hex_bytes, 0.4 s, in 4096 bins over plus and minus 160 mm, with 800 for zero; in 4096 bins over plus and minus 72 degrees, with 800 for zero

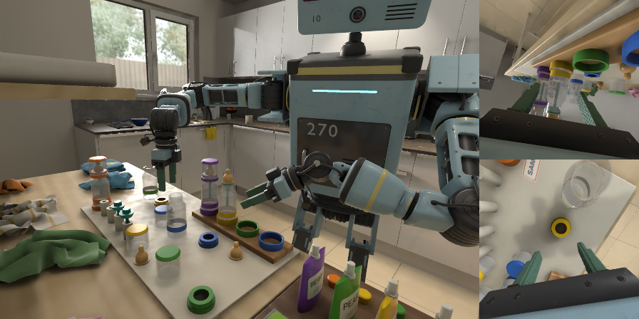R -228 289 782, 0 100 0, 16 0 99, 69. L 34 278 652, -84 51 17, -21 -1 -98, 72. Base. Camera 380, 1 25 97, 100 -3 0

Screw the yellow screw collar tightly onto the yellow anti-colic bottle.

94887A9927FB7FA7815F180080080080080080058A800800800
